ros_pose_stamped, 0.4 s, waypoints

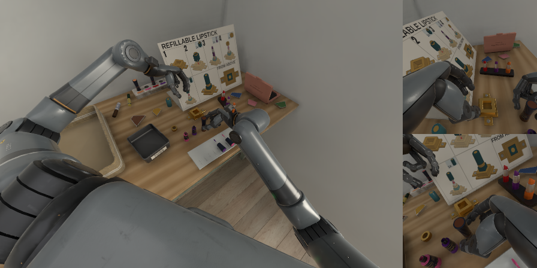R 478 150 42, -31 72 -62, 95 25 -19, 17, tips 17 23 123, 26 70 125, 6 44 73, -13 40 65. L 534 278 137, -5 -44 -90, -98 17 -3, 33, tips 16 -22 124, 26 -71 124, 6 -71 124, -13 -41 67. Base. Head 22 54. Camera 118 27 491, 55 22 -81, 37 -93 0
right_pose: {position: {x: 0.4780, y: 0.1499, z: 0.0419}, orientation: {x: -0.581, y: -0.688, z: -0.193, w: 0.390}}
right_gripper: {position: 0.0171}
right_thumb: {thumb_x: 0.0165, thumb_y: 0.0233, thumb_z: 0.1234}
right_index: {index_x: 0.0256, index_y: 0.0697, index_z: 0.1253}
right_middle: {middle_x: 0.0056, middle_y: 0.0441, middle_z: 0.0735}
right_ring: {ring_x: -0.0131, ring_y: 0.0403, ring_z: 0.0654}
left_pose: {position: {x: 0.5343, y: 0.2783, z: 0.1365}, orientation: {x: 0.624, y: -0.748, z: 0.155, w: 0.165}}
left_gripper: {position: 0.0327}
left_thumb: {thumb_x: 0.0165, thumb_y: -0.0221, thumb_z: 0.1239}
left_index: {index_x: 0.0258, index_y: -0.0713, index_z: 0.1242}
left_middle: {middle_x: 0.0056, middle_y: -0.0714, middle_z: 0.1245}
left_ring: {ring_x: -0.0131, ring_y: -0.0407, ring_z: 0.0665}
base: {forward: 0.0000, left: 0.0000, turn_left: 0.000}
head: {pan: 0.377, tilt: 0.943}

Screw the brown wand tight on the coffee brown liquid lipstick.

right_pose: {position: {x: 0.4772, y: 0.1504, z: 0.0252}, orientation: {x: -0.582, y: -0.690, z: -0.191, w: 0.386}}
right_gripper: {position: 0.0073}
right_thumb: {thumb_x: 0.0166, thumb_y: 0.0299, thumb_z: 0.1234}
right_index: {index_x: 0.0247, index_y: 0.0621, index_z: 0.1245}
right_middle: {middle_x: 0.0056, middle_y: 0.0437, middle_z: 0.0752}
right_ring: {ring_x: -0.0131, ring_y: 0.0403, ring_z: 0.0666}
left_pose: {position: {x: 0.5344, y: 0.2786, z: 0.1366}, orientation: {x: 0.624, y: -0.748, z: 0.155, w: 0.165}}
left_index: {index_x: 0.0260, index_y: -0.0706, index_z: 0.1242}
left_middle: {middle_x: 0.0056, middle_y: -0.0710, middle_z: 0.1245}
left_ring: {ring_x: -0.0134, ring_y: -0.0408, ring_z: 0.0659}
base: {forward: 0.0001, left: 0.0000, turn_left: 0.000}
head: {pan: 0.378, tilt: 0.943}
